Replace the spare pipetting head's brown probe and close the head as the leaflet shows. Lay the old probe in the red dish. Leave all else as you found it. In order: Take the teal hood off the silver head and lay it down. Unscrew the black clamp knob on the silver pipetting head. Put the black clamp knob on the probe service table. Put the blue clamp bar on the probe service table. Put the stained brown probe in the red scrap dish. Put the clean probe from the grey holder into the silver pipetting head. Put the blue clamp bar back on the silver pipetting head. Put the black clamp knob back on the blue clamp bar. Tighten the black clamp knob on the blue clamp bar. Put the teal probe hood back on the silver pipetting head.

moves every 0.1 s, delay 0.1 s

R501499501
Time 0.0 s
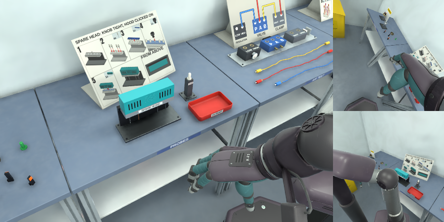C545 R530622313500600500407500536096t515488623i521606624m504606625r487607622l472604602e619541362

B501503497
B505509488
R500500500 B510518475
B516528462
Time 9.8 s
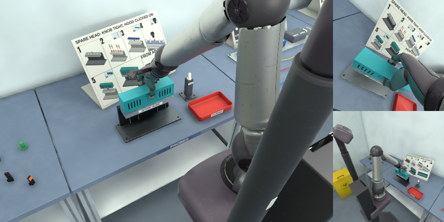C545 R485655430500600500449500586041t515522624i525578625m507579625r490541558l479540553e540542355

R500461499r499501499l500501499
R497458497
R488462494
R476472488r500501499l500501499
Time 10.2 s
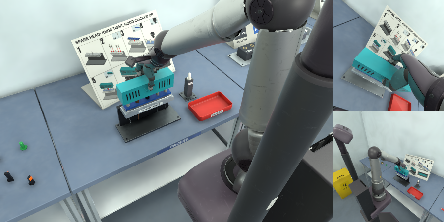C545 R484642429500600500449500586041t515522624i525578625m507579625r490542557l479541552e548541350

R460485482
R449494478
R442499475
R440501474e465506500
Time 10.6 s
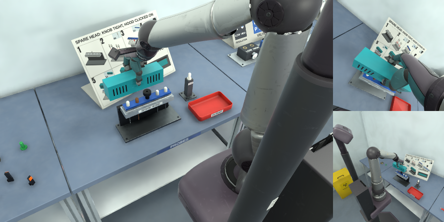C545 R470637423501600500449500586041t515522624i525578625m507579625r490542556l478541551e543541350

R440501473
R439502473
R439501473
R440502473
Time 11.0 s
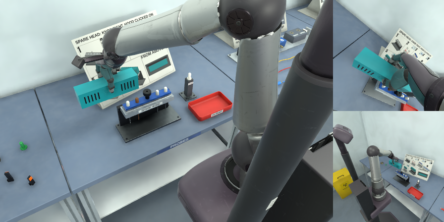C545 R449638414501600500449500586041t515522624i525578625m507579625r490542556l478541551e529545350

R442504474
R446510476
R453522479
R460534483
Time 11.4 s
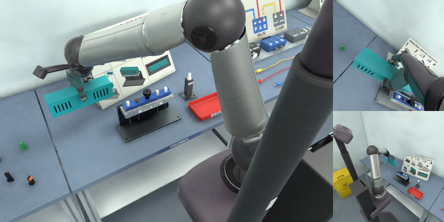C545 R429640406501600500449500586041t515522624i525578625m507579625r490542556l478541551e515551348

R468546487
R472554490
R475558491
R477559491
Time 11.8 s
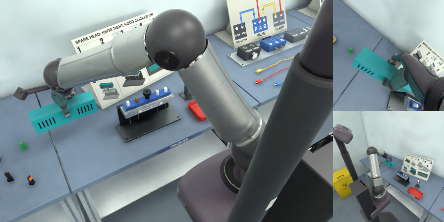C545 R417657401501600500449501586041t515522624i525578625m507579625r490542556l478541551e501560347

R481556493
R486552495
R492545497500500501500
R497537498
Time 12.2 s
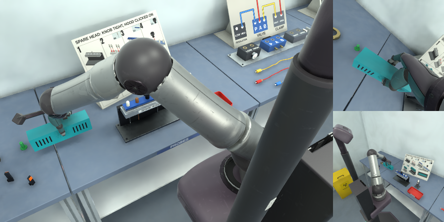C545 R410676399501600500449500586041t515522624i525578625m507579625r490542556l478541551e489572345

R500528499
R501520499
R501512499
R501506499
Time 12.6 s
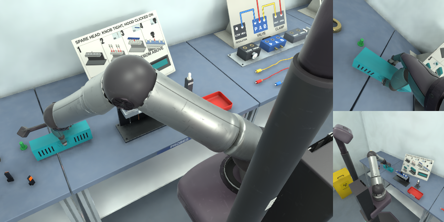C545 R409686399500600500449500586041t515522624i525578625m507579625r490542556l478541551e485577344

hold
R502500500
hold
hold
hold
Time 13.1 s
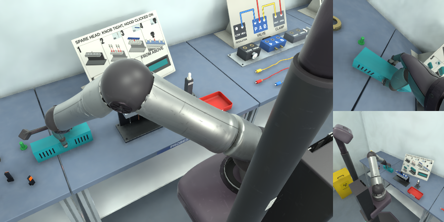C545 R409687399500600500449500586041t515522624i525578625m507579625r490542556l478541551e485578344

Rt504534487i497481496m499483495
Rt501508498i499495499m500496499
Rt500499500i500501500m500501500
Rt500497500i501504500m500504500
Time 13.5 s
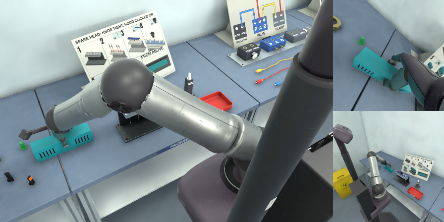C545 R409687399500600500449500586044t516520624i524579625m507580625r490542556l478541551e485578344

Rt500493500i501507500m500507500r500500501l500500501
Rt500487499i500510500m500510500r500500503l500499503
Rt500490500i499505500m500505500r500499503
Rt500496500i499498500m500498500r500498507l501498505
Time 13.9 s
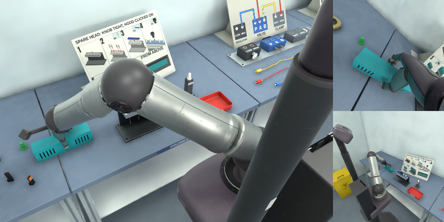C545 R409687399500600500449500586064t515509624i524589625m507589625r490542559l478541553e485577344

R501498500i499495500m500495500l500500503
R501494500i500496500r500500504l500500503
R501487500r500500502l500500502
R502477499t500501500r500500502
